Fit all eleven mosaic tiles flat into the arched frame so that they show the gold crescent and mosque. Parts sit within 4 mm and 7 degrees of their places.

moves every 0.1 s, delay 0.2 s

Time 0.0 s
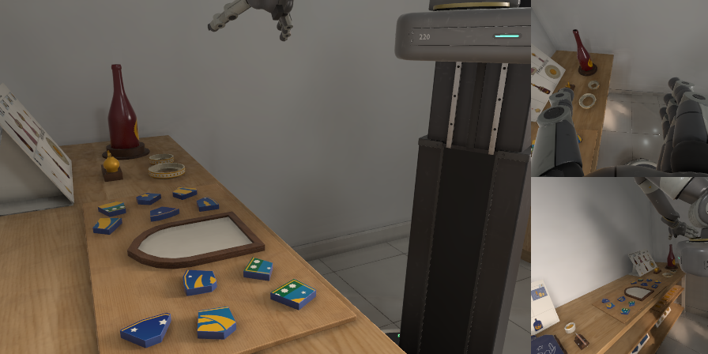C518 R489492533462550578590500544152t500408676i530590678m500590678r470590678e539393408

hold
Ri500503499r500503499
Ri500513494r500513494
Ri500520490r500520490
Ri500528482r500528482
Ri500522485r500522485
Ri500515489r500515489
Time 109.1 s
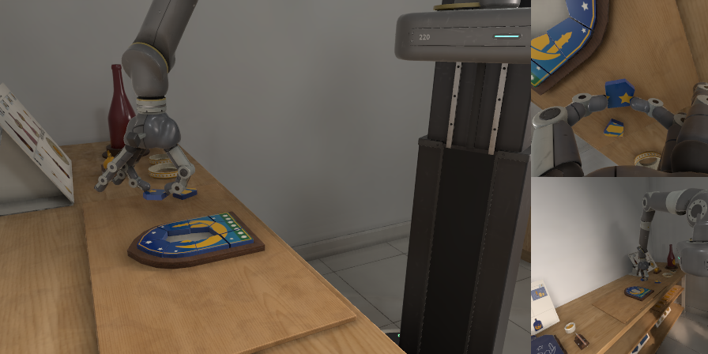C518 R440579468497600501402497518035t500469658i530620661m500527660r470616665e498428459

R526500448500488499500
R523502456500489499500
R519505465499491499500
R511508478499495499500
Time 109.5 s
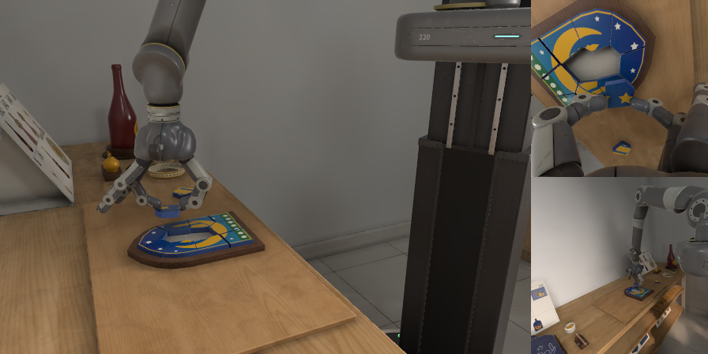C518 R450579447497600500400497502035t500469658i530620661m500527660r470616665e500424449

R505510489500498500500
R503509496500499500500
R501506498
hold
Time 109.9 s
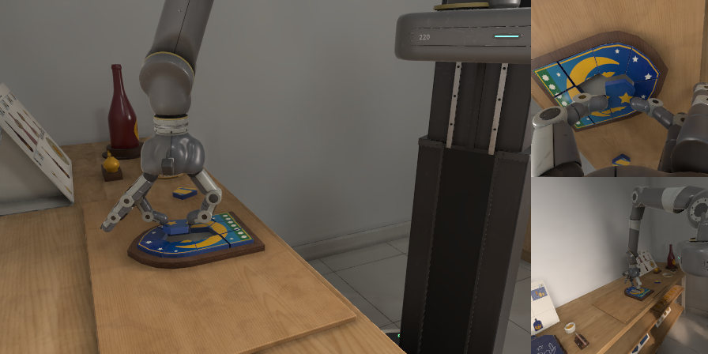C518 R455583439498600500400498495035t500469658i530620661m500527660r470616665e500425442

hold
hold
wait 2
R500500500503499500500
R500501500505499501500
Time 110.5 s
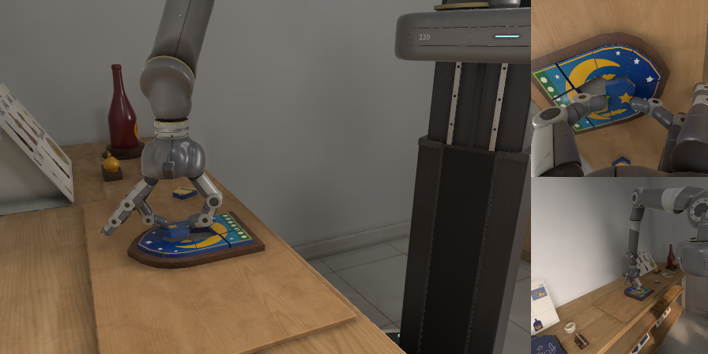C518 R455584438498600500400498495035t500469658i530620661m500527660r470616665e500426442

R500502500504499501500
R500502500503500500500
R500503501502500500500
R500504500
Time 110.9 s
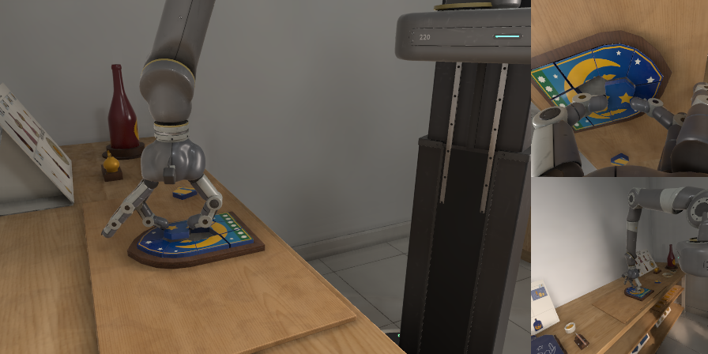C518 R455584438497600505400497493035t500469658i530620661m500527660r470616665e500426437

R500504499
R499504499
R499503500
R499502500
